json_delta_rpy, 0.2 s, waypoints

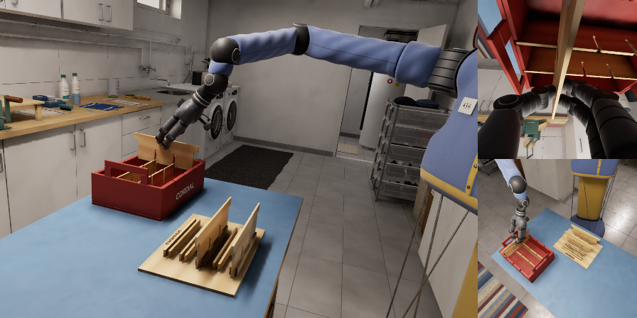R 952 -362 1029, 56 -17 -81, 34 94 3, 0, tips 0 -12 176, 15 10 178, -15 10 178. Camera 847 785 1330, -12 -95 -29, -99 10 10

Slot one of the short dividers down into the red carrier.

{"arm": {"position": {"x": 0.0, "y": -0.4, "z": -4.2}, "rotation": {"roll": 0.7, "pitch": -0.6, "yaw": -0.5}, "thumb": {"thumb_x": 0.0, "thumb_y": 19.1, "thumb_z": -9.6}, "index": {"index_x": 0.0, "index_y": -16.7, "index_z": -7.3}, "middle": {"middle_x": 0.0, "middle_y": -14.8, "middle_z": -7.3}}}
